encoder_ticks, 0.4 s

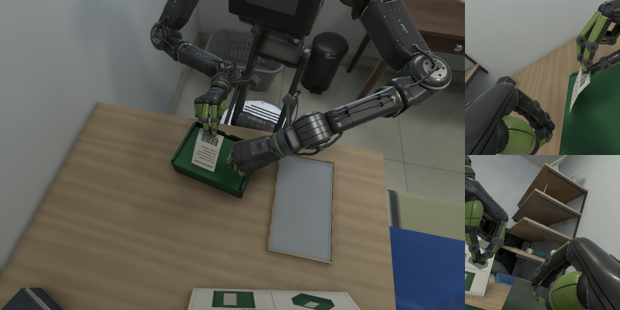R joints 32 25 -73 113 -56 -67 100, 502 -3 176, 83 27 -49, 54 -14 83, 0, tips 14 41 123, 23 52 125, 6 53 124, -10 43 56, -22 41 51. L joints 78 44 -83 87 100 -42 -25, 567 108 181, 10 -19 -98, -49 84 -21, 0, tips 15 -45 123, 23 -52 125, 7 -51 124, -10 -43 56, -22 -42 51. Torso joints 433. Base. Camera 844 200 798, -43 -17 -89, -41 91 2
2408,2335,1222,3329,1411,1284,3189,0,14,41,123,23,52,125,6,53,124,-10,43,56,-22,41,51,2934,2546,1107,3041,3191,1571,1759,0,15,-45,123,23,-52,125,7,-51,124,-10,-43,56,-22,-42,51,433,0,0,2048

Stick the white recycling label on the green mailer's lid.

2365,2335,1200,3291,1317,1289,3255,0,15,51,119,22,47,123,6,49,122,-10,43,55,-21,41,52,2931,2528,1097,3044,3167,1585,1787,0,16,-58,118,21,-45,122,5,-45,121,-10,-43,56,-21,-41,52,433,0,0,2048
